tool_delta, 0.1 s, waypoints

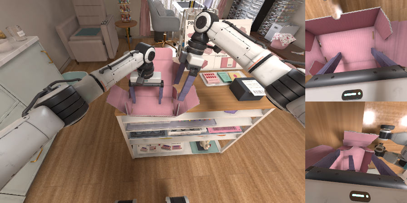R 119 373 413, -21 96 -16, -2 -17 -98, 128. L -28 468 427, 0 100 1, -100 0 3, 120. Base. Head -3 48. Camera 1183, 0 74 67, 100 0 0

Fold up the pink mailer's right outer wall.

R504493521500500500500 L501500510500500501501 B500500500 E503500
